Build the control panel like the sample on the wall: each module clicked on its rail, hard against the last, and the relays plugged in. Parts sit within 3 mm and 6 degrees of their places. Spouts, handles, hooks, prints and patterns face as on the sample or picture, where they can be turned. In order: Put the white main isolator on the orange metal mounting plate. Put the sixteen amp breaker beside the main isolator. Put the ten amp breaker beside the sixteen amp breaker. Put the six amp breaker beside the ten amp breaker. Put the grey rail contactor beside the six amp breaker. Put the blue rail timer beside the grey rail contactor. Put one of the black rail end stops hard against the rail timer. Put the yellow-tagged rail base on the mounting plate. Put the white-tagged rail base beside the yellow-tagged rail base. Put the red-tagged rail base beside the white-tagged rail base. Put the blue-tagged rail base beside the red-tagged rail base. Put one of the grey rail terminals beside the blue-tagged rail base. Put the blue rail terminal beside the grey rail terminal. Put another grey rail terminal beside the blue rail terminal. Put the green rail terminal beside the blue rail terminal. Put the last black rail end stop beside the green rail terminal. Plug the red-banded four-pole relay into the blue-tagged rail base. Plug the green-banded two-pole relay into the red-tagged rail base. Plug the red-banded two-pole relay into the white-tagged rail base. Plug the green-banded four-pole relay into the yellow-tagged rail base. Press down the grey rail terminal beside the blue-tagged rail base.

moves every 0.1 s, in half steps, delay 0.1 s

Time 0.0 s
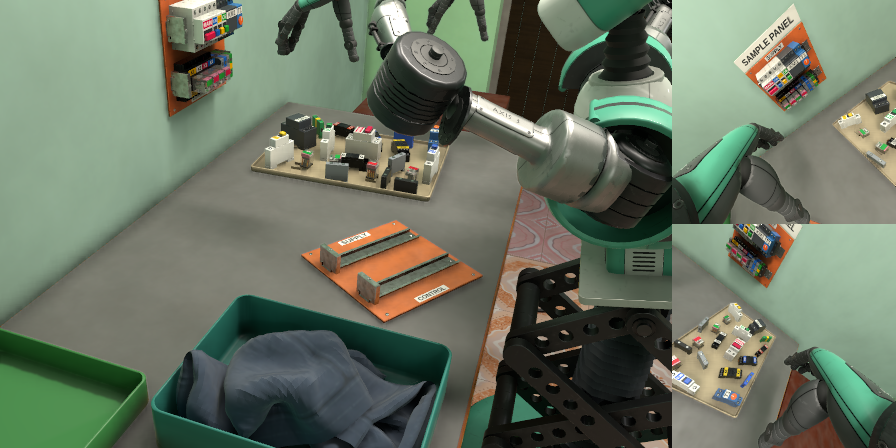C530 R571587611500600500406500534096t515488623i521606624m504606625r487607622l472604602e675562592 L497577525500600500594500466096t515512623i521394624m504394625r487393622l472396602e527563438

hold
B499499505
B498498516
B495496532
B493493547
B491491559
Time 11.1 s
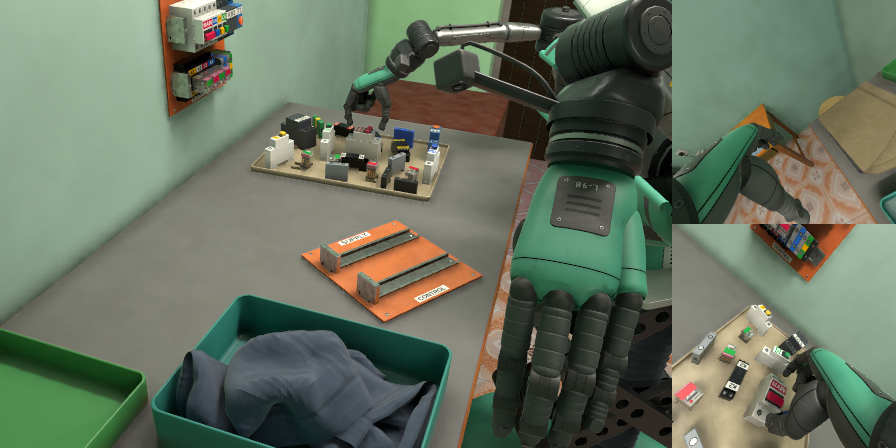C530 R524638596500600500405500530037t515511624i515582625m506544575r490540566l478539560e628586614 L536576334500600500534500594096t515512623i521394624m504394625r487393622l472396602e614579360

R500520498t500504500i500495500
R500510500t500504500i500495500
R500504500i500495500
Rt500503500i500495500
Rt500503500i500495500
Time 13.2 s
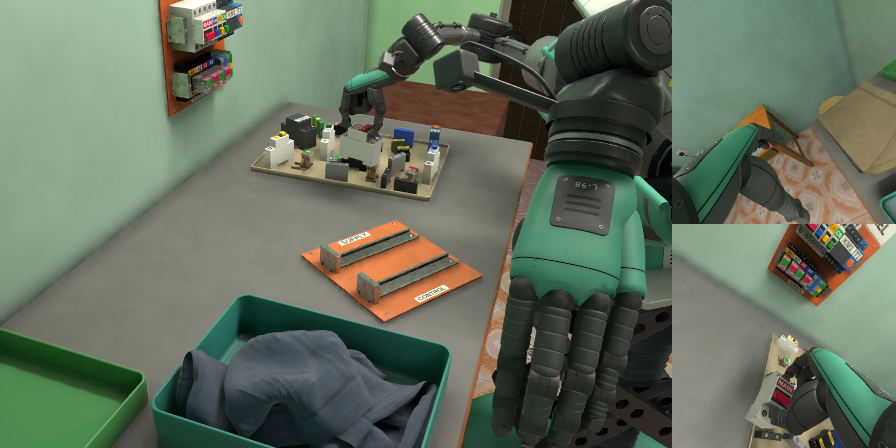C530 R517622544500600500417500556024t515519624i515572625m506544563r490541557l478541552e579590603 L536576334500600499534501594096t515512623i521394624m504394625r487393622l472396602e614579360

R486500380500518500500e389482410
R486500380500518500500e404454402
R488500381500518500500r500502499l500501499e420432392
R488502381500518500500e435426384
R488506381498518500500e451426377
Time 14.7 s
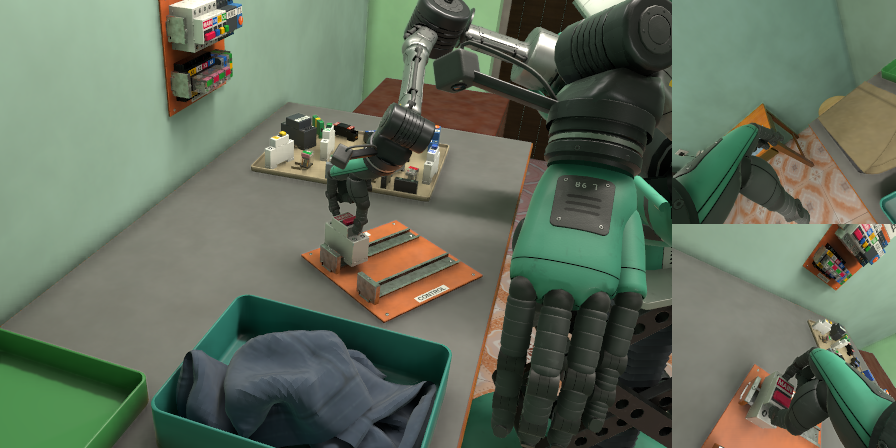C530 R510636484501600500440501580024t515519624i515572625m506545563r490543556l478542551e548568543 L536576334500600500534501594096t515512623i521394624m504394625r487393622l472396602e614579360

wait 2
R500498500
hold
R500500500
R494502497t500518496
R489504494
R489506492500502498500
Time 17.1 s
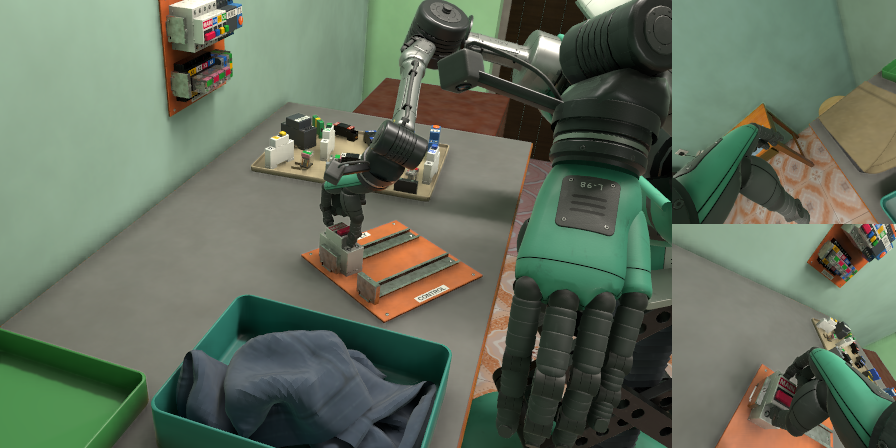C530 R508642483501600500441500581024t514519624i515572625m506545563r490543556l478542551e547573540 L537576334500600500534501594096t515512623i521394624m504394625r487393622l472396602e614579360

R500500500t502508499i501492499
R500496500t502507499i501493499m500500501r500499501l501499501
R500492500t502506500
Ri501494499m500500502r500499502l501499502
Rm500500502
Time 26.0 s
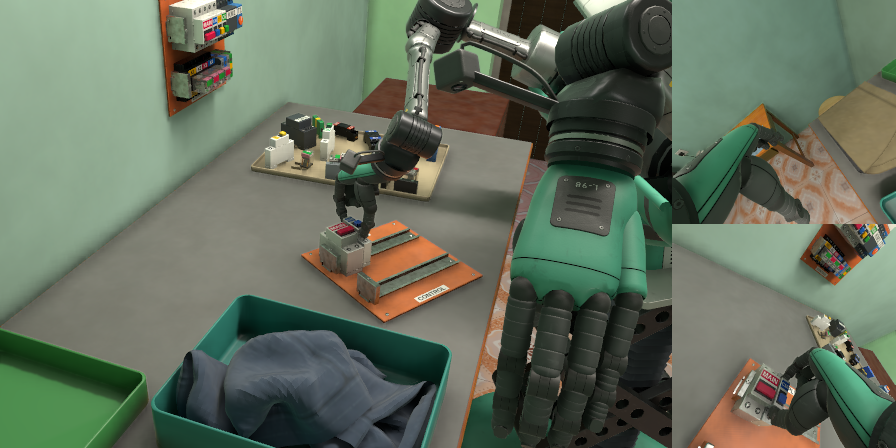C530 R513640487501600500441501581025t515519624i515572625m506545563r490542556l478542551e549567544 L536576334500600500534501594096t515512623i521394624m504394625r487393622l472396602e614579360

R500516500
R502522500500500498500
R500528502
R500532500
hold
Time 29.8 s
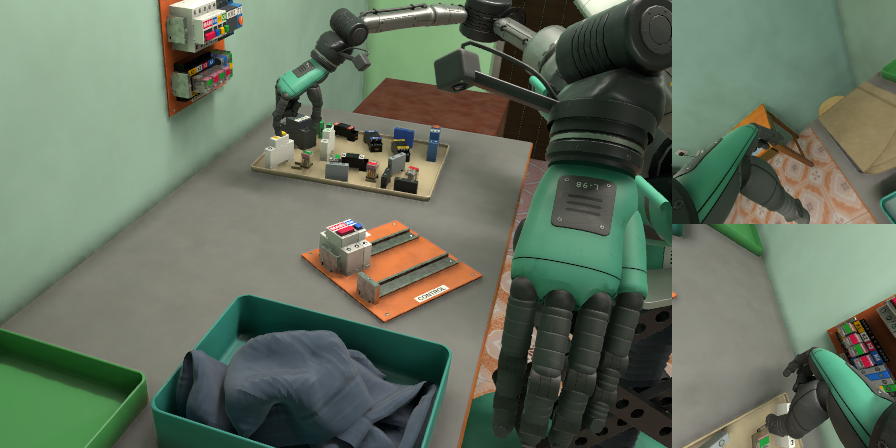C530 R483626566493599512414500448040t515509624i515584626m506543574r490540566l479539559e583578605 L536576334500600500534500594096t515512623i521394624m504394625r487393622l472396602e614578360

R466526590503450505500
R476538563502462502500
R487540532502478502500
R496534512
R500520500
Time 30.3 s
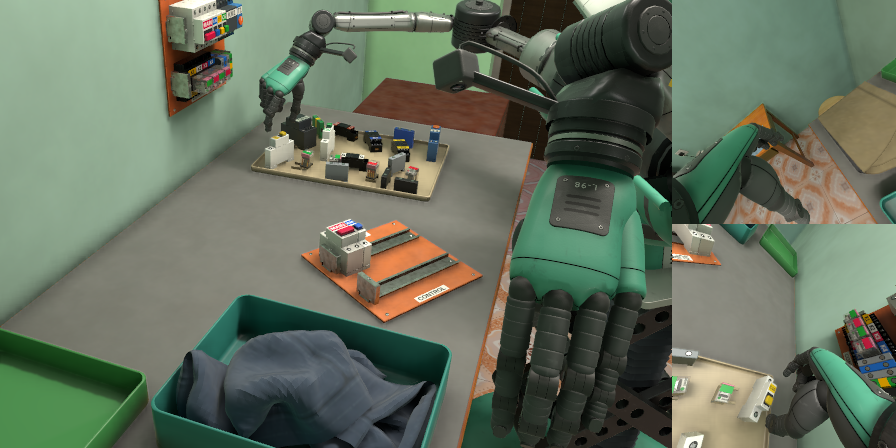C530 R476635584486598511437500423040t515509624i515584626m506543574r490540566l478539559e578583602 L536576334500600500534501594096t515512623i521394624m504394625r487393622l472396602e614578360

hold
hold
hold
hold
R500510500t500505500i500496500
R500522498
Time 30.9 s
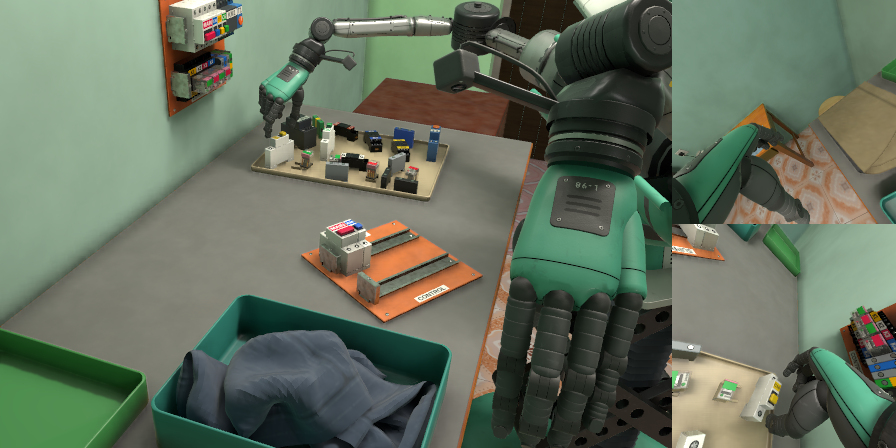C530 R476637583486598511437500423040t515509624i515584626m506543574r490540566l478539559e578584602 L536576334500600500534500594096t515512623i521394624m504394625r487393622l472396602e614578360

R500528498i500495500e496502499
R500522498t500504500i500495500e496498497 Le500498502
R500512500i500495500
Rt500503500i500494500
Rt500504500i500494500
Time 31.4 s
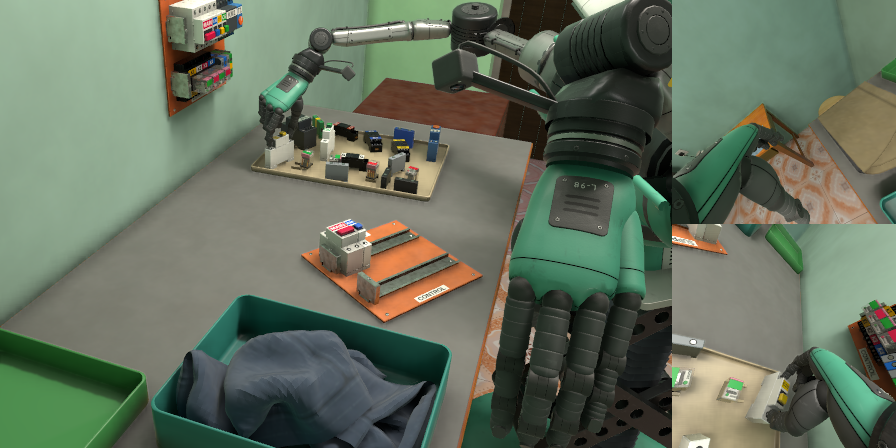C530 R476642583486598511437500423029t514516624i515576626m506543574r490540566l479539559e578584602 L536576334500600500534501594096t515512623i521394624m504394625r487393622l472396602e614578360

Rt500504500i500494500
Rt500504500i500500499
Rt501504499i501495499
R500496500t501510499i501489498m500500498r500501498l500500498
R500484500t501516497i502481496m500500497r500500497l501500497
R500466500t501517497m500500497
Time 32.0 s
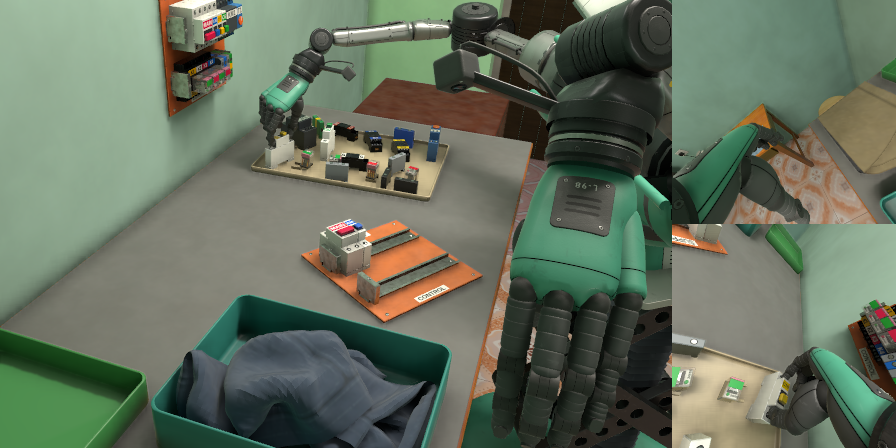C530 R476642583486598511437500423025t515518624i515572625m506543573r490540565l478539559e578584602 L536576334500600500534501594096t515512623i521394624m504394625r487393622l472396602e614578360

R500438500t501518496i502482496m500500497r500500497l501501497
R503418494500502500500m500500497r500500497
R515412472500516500500m500500497l500500498
R527418446502532500500m500500497r500500497l500500498
R539446419502546500500e532476513
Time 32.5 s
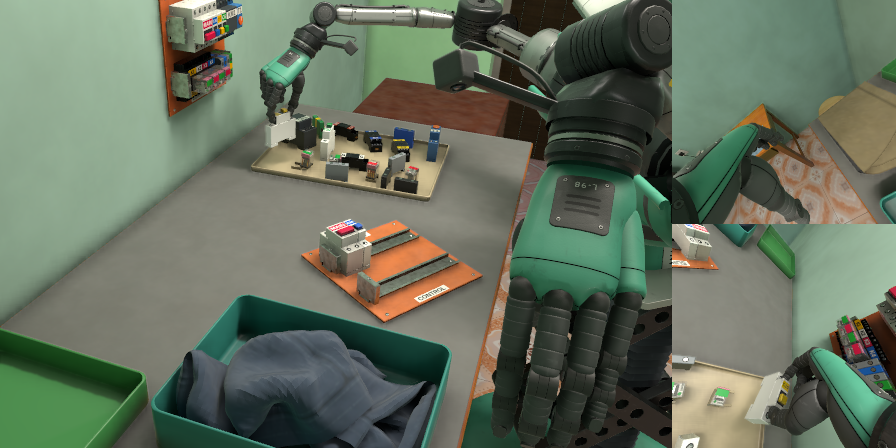C530 R478624579487598512431500428024t515519624i515572625m506543568r490540561l479540555e582579604 L536576334500600499534501594096t515512623i521394624m504394625r487393622l472396602e614578360

R546476398500558500500m500500497r500501497l500501498e521478507
R550494388500564500500e505474497
R550498386500564500500e481466481
R550498386498566500500m500501498r500501498l500501498e461460465
R549498384498566500500e444450447
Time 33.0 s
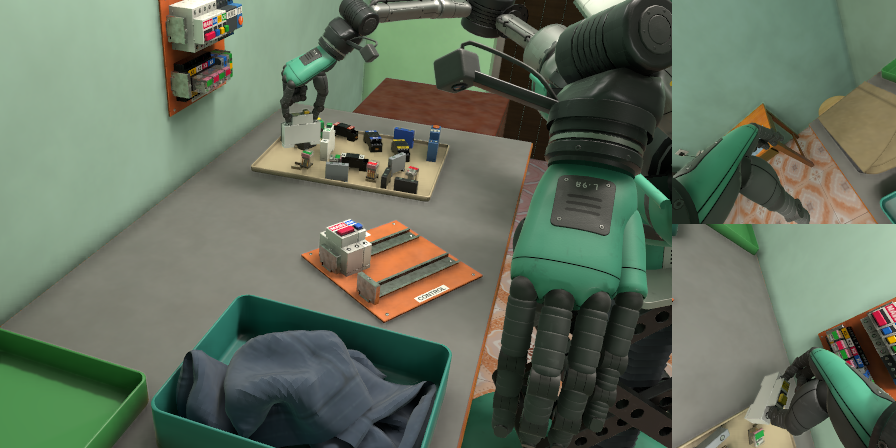C530 R491619551496598518404501474024t515519624i515572625m506543565r490541558l478541552e581571601 L536577334500600499534501594096t515512623i521394624m504394625r487393622l472396602e614578360

R548498386498566500500e433442427
R550498386500566500500m500501499r499502499e427444410
R550498386500566500500e425448387
R550500386498566500500e431458376
R550500386498566500500e440470369
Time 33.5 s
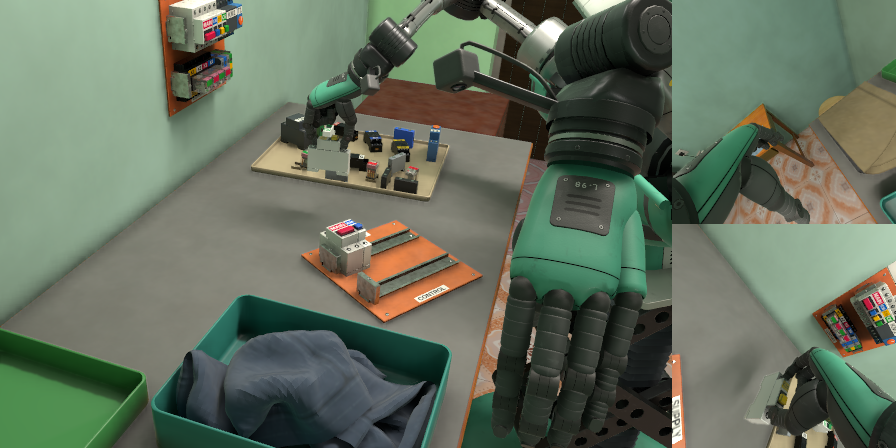C530 R505619521506598517406500534025t515519624i515572625m506545563r490543556l478542551e563557576 L536576334500600499534501594096t515512623i521394624m504394625r487393622l472396602e614578360

R552502387498564500500e450482365
R550514390498562498500e467484363
R546530400498558498500e478494369
R528552436500538500500e483512412
R512572476
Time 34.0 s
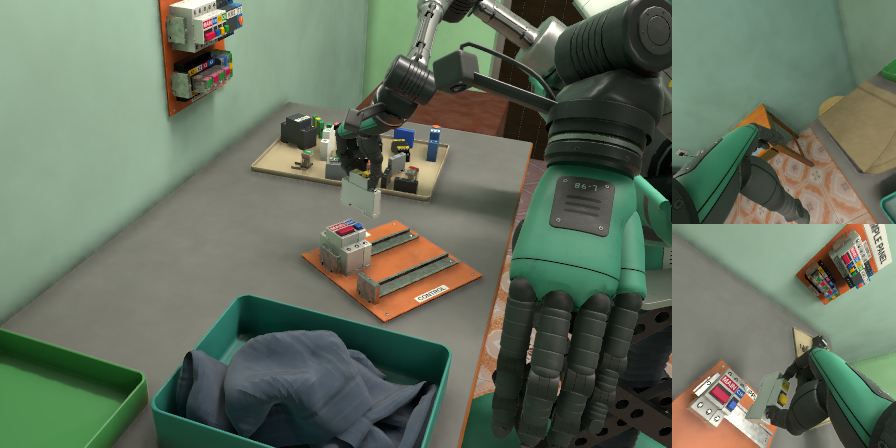C530 R518623492515598510438501579025t515519624i515572625m506545563r490543556l478542551e554555542 L536576334500600499534501594096t515512623i521394624m504394625r487393622l472396602e614578360

R502566498498502500500
R499546504
R500522500
hold
hold
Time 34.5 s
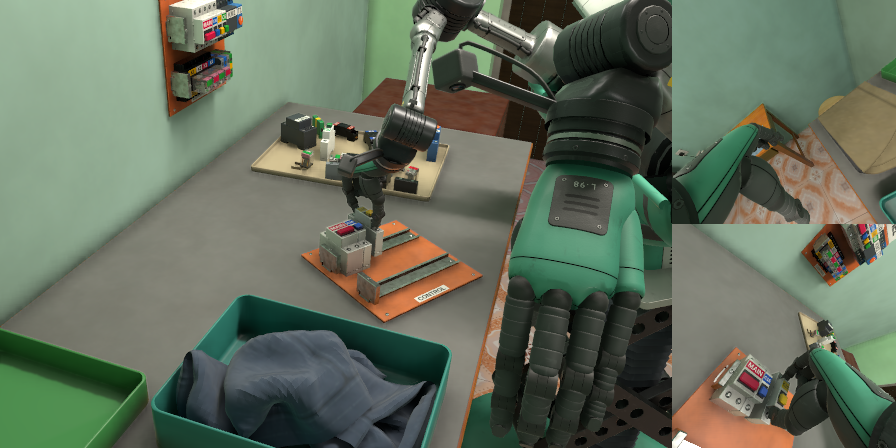C530 R518636490515598510441501580025t515519624i515572625m506545563r490543556l478542551e551560541 L536576334500600500534501594096t515512623i521394624m504394625r487393622l472396602e614578360

hold
hold
hold
R496500497t500518497
R491504494
R491506494
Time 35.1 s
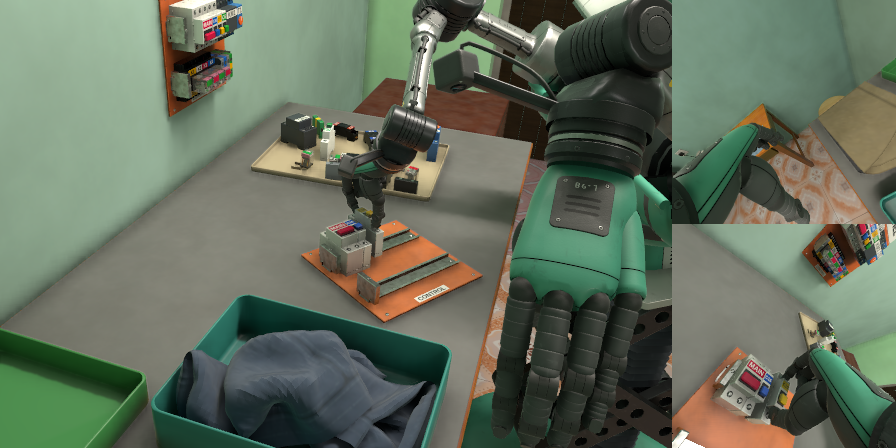C530 R518637490515598510440501580025t515519624i515572625m506545563r490543556l478542551e551561540 L536576334500600500534500594096t515512623i521394624m504394625r487393622l472396602e614578360

R493506495
R496508497
R500512500500498502500
R500516500
R500516500
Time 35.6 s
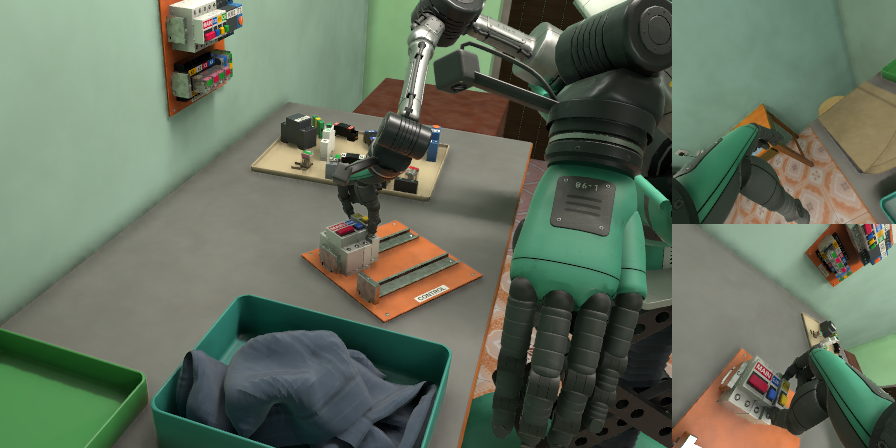C530 R516640489515598510440501580025t514519624i514572625m506545563r490543556l478542551e550562539 L536576334500600500534501594096t515512623i521394624m504394625r487393622l472396602e614578360

R500516500
R500522500
R500528502
R500532502
hold
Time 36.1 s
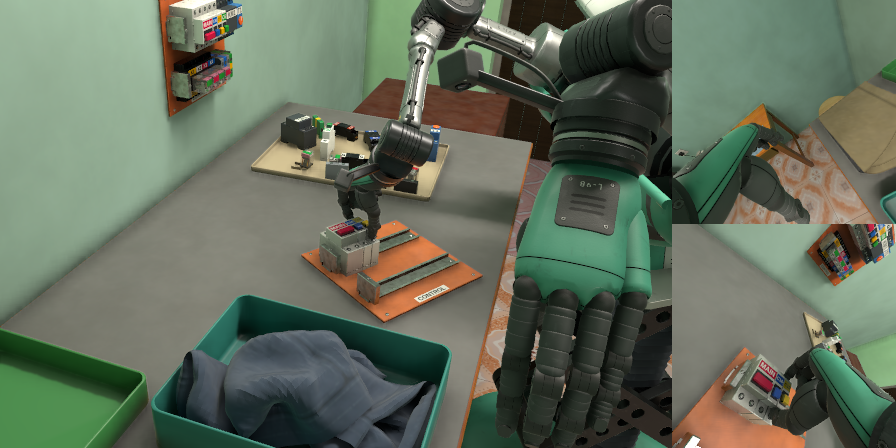C530 R516641489513599510440500580025t513519624i514572625m506545563r490543556l478542551e550563539 L537576334500600500534501594096t515512623i521394624m504394625r487393622l472396602e614578360

hold
hold
hold
R500524500t504516497i503484496
R500514500t503513498i502487497e500500498
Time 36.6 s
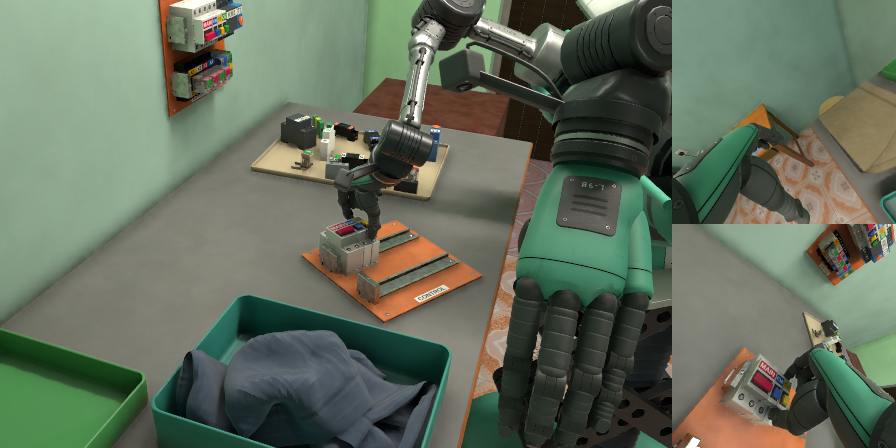C530 R516641489514599510440500580025t513519624i514572625m506545563r490543556l478542551e550564539 L537576334500600500534501594096t515512623i521394624m504394625r487393622l472396602e614578360

R500506502t503510498i502489498e502494498
R500498502t503508499i502491499
R500494500t502508499i502492499
R500490500t501507499i501493499m500499501r500500501l501500501
Ri501494499m500499502r500499502
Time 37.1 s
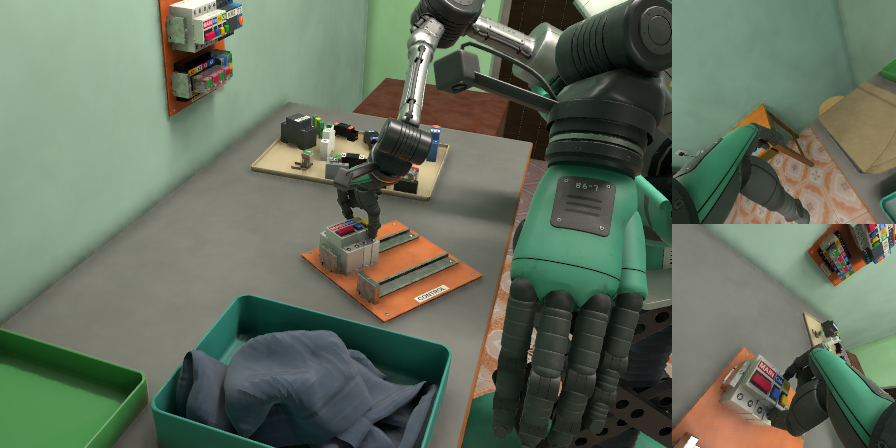C530 R516641489515598510440501580026t514517624i515572625m506545563r490543556l478542551e550562539 L536576334500600500534501594096t515512623i521394624m504394625r487393622l472396602e614578360

Rm500499503l501499502
Rt500506499r500499502
Rm500500502l500499502
Rt500504500i500496500l500500501
Rt500502500i500499500m500500499l500500499
R500494500t500499500i500501500m500500499r500500499
R502484500i500501500
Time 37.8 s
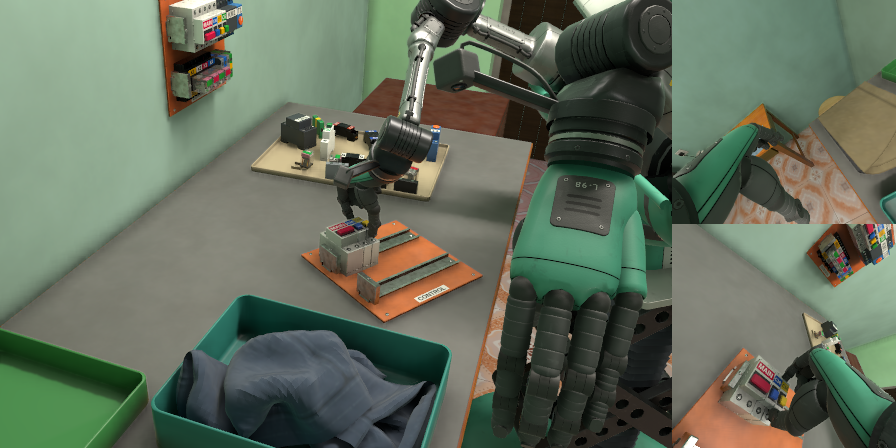C530 R516640489514598510440501580027t514516624i515573626m506544565r490542558l478541552e551562539 L536576334500600500534501594096t515512623i521394624m504394625r487393622l472396602e614578360

R502470502t500498500i500502500
R500454514500492500500t500498500i500502500
R497442532500480500500t500494500i500508500m500499503r500500502l500500502
R491450567498460502500t501494500i500509500m500499506r500500504l500500503e528462590
R489468597496444501500t501496500m500500506r500499504l500499503e542470632
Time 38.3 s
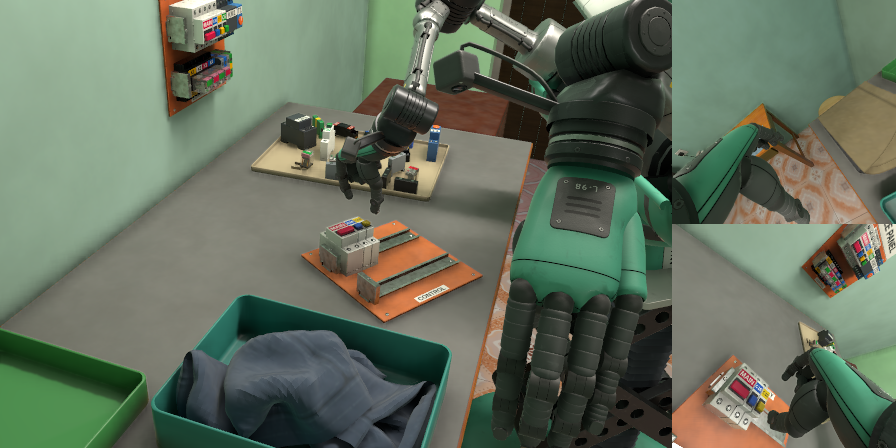C530 R515628497512599511428501569035t514511624i515580626m506543568r490542559l478541554e555555551 L536577334500600500534500594096t515512623i521394624m504394625r487393622l472396602e614578360

R490484614496434501500m500500505r500500502l501498503e555492652
R490494616496432501500m500500504r500500502l501498503e570516661
R488498614496432501500i500501500r500500502l501499504e586540661
R488498614496432501500l500501503e602564652
R488500614496432501500r500500502l500500502e612598639
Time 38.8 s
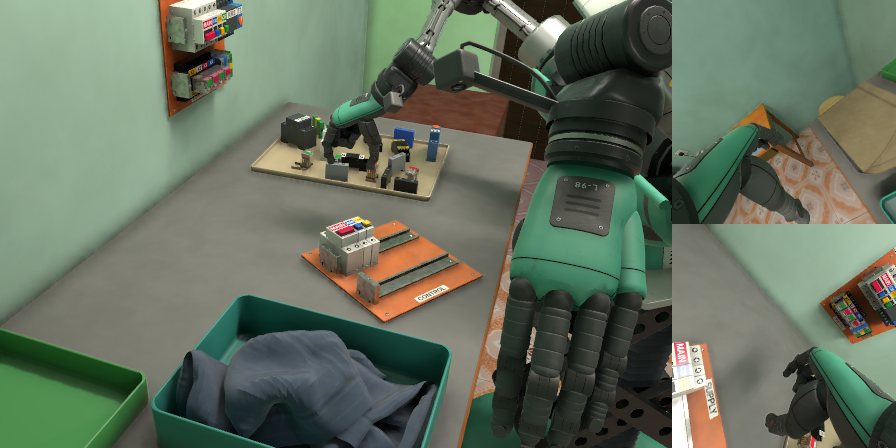C530 R511626527503599511401501513039t515510624i515584626m506543574r490541563l479539559e575561593 L536576334500600500534500594096t515512623i521394624m504394625r487393622l472396602e614578360

R488500614496432501500r500500502l500500501e612624613
R486500615496432499500e607606578
R486500617496434497500r500499501
R486500613496434497500r500499501
R486500611496434497500
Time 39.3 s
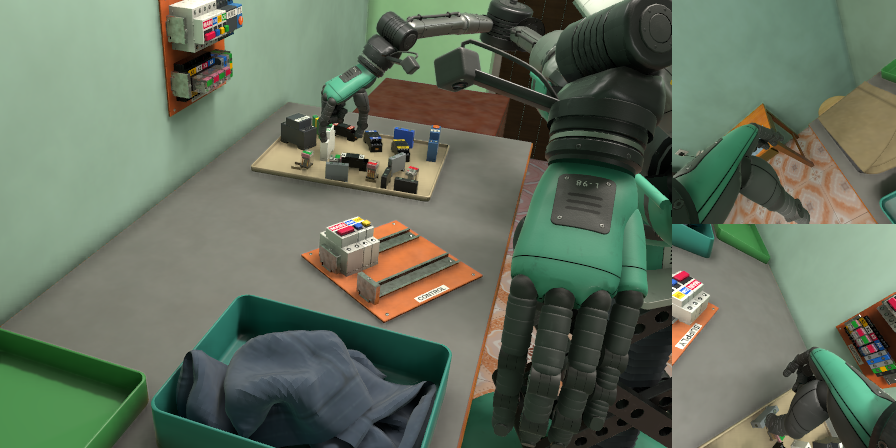C530 R508626558498600506412501453039t515510624i515584626m506543574r490540566l478539560e600585612 L536576334500600500534500594096t515512623i521394624m504394625r487393622l472396602e614578360

R484500613496432497500
R484502615497430495500
R486504615497430495500
R485508611497432495500
R486520591496442497500e429472475
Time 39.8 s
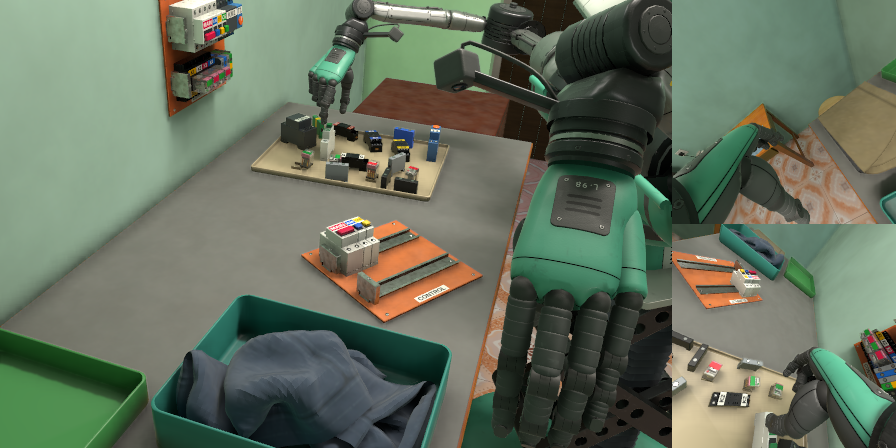C530 R504627589499600500456500410039t515510624i515584626m506543574r490540566l478539560e594583610 L536576334500600500534501594096t515512623i521394624m504394625r487393622l472396602e614578360

R489536569498454498500
R494540540500474498500
R498538514502490498500
R500522502
hold
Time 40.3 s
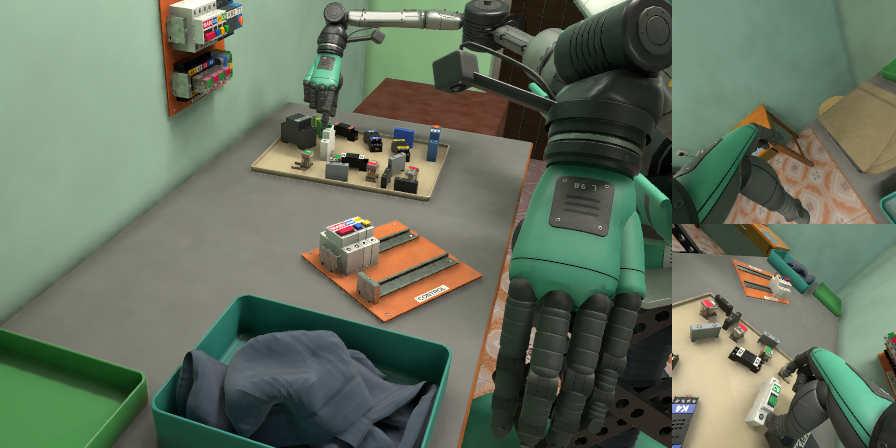C530 R502636598500600499477499403039t515510624i515584626m506543574r490540566l478539560e585582606 L536576334500600500534501594096t515512623i521394624m504394625r487393622l472396602e614578360

hold
hold
R500500500
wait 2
R502512500500500502500t500502500i500499500
R502524502t500505500i500496500
R500526502
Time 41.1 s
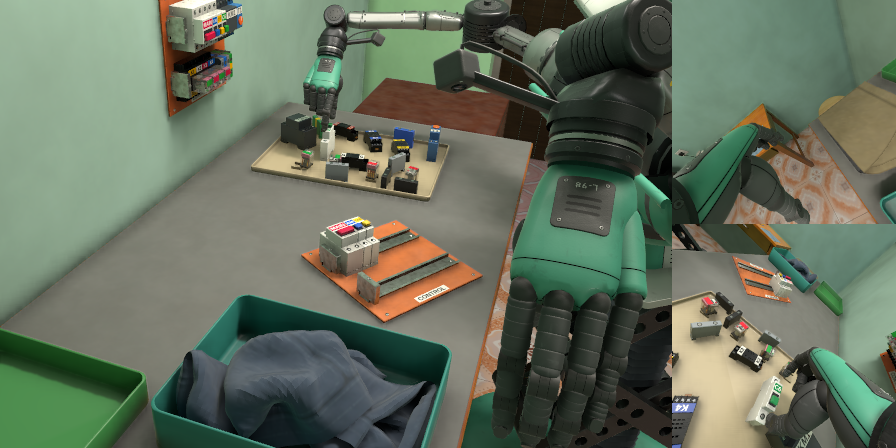C530 R503638598499600500477500403038t515510624i515583626m506543574r490540566l478539560e585583606 L536576334500600500534500594096t515512623i521394624m504394625r487393622l472396602e614578360

R500522500500498500500t500504500i500496500
R500512500t500504500i500495500
R500504500i500495500
Rt500503500i500494500
Rt500504500i500494500
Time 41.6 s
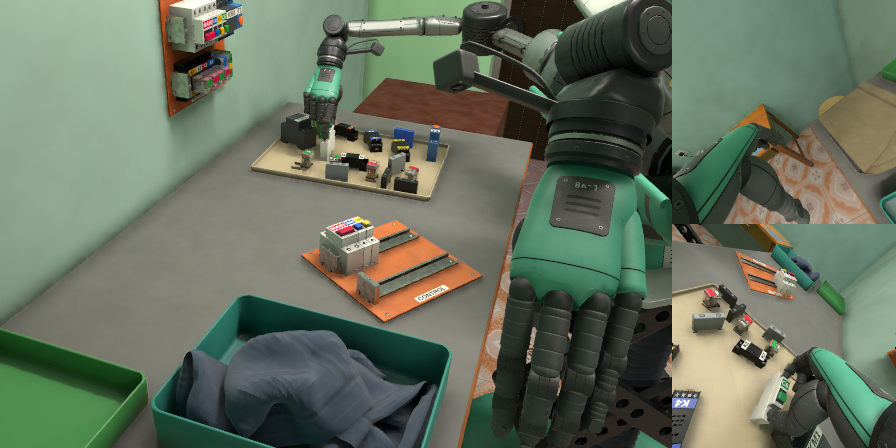C530 R502642598499600500478499403028t515517624i515576626m506543574r490540566l478539560e584584606 L536576334500600500534501594096t515512623i521394624m504394625r487393622l472396602e614578360

Rt500504500i500497500
Rt500500501i500500499
R502498500t500505499i501492498m500500499r500500499l501500499
R502486498500502500500t501512498i502485497m500500497r500500497l501500497
R501470496500504500500t501518496i502481496
R503446482500510500500m500500497r500500497
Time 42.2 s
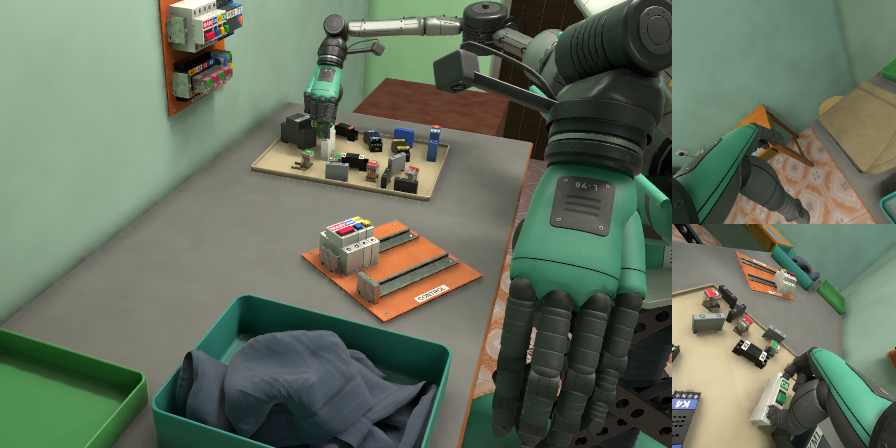C530 R503640598499600500477500403024t515518624i515572625m506543572r490540564l479539558e585584606 L536576334500600499534501594096t515512623i521394624m504394625r487393622l472396602e614578360

R508432465500522500500t501519496i502483496m500500497r500500497l501501497
R514430437500540502500m500500497
R520442414502554500500m500500497r500500497
R520458398502564500500t502518496m500500497r500500497l500500498
R521474390500568500500
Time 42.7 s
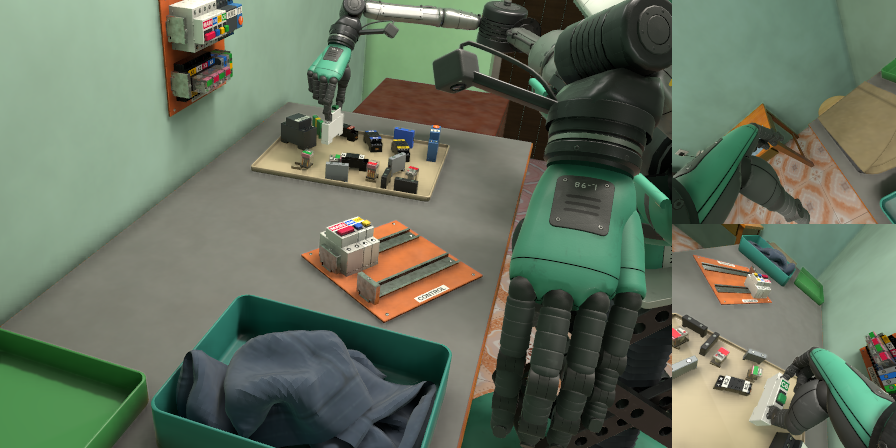C530 R505625583499600501446501416024t515519624i515572625m506543568r490540560l479540554e599585612 L536576334500600500534501594096t515512623i521394624m504394625r487393622l472396602e614578360

R522486388498570502500m500500497r500501497l500500498
R522494388498570502500
R522498388498570502500
R522498388498570500500m500501498r499501499l500501499
R522498388498570500500e431452473
